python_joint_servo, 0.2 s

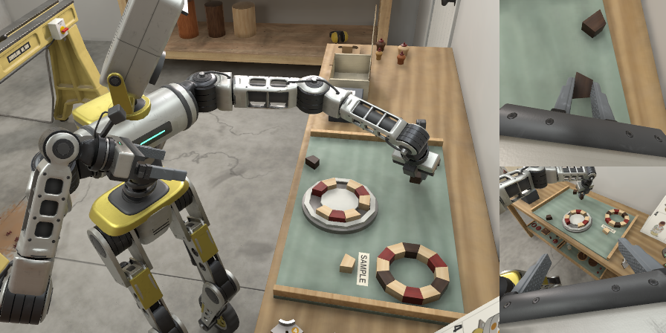R joints 71 42 -14 136 -77 89 10, 302 -85 363, 33 79 -53, 95 -26 19, 110. L joints 86 44 -95 42 -116 86 98, 552 544 63, -5 50 -87, 99 10 0, 27. Torso joints 425. Base. Camera 945 -462 925, -57 53 -63, 72 69 -7
right.servo_j([1.231, 0.736, -0.253, 2.381, -1.344, 1.549, 0.176])
right.gripper.move(0.110)
left.servo_j([1.498, 0.763, -1.659, 0.740, -2.029, 1.496, 1.704])
left.gripper.move(0.027)
torso.move(0.425)
base.move(0.000, 0.000, 0.000)

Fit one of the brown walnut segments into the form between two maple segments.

right.servo_j([1.231, 0.736, -0.253, 2.381, -1.344, 1.549, 0.177])
left.servo_j([1.557, 0.863, -1.659, 0.943, -2.042, 1.550, 1.702])
left.gripper.move(0.017)
